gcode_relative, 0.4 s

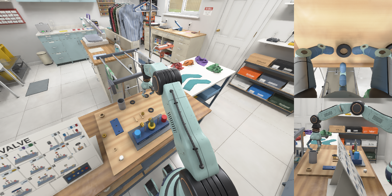R 603 -198 37, 0 0 -100, 51 86 0, 51, tips 0 -33 134, 29 17 134, -29 17 135. Base. Camera 43 165 634, 60 -39 -69, -55 -84 0

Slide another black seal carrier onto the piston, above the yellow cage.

G91 G1 X1.0 Y1.7 Z-25.6 A0.0 B0.0 C0.0 S51.1
